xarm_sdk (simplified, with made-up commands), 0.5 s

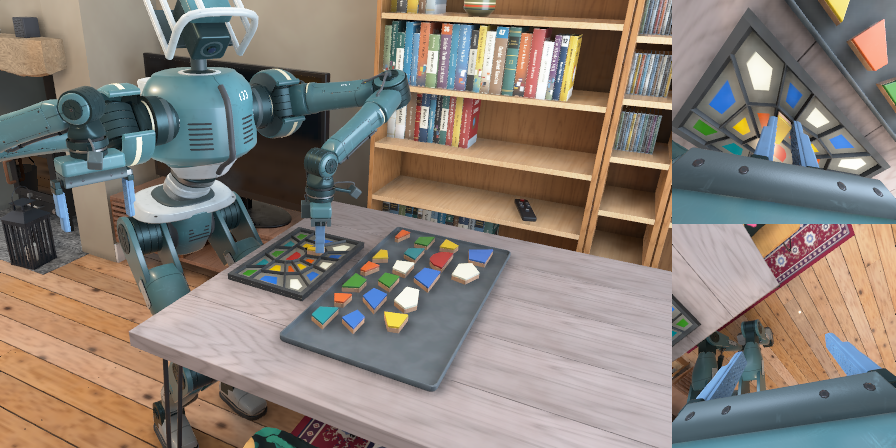R 260 -362 208, 0 0 -100, 0 -100 0, 110. L 349 114 37, 0 0 -100, 78 -63 0, 20. Base. Camera 1280 -700 621, -67 63 -39, 67 74 2
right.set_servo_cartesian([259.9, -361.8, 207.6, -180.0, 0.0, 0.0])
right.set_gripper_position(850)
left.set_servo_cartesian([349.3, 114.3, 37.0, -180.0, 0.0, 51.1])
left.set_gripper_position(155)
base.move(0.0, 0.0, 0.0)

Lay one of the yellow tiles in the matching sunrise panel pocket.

left.set_servo_cartesian([349.4, 114.0, 31.6, -180.0, 0.1, 51.2])
left.set_gripper_position(271)
base.move(-0.2, 0.1, 0.0)
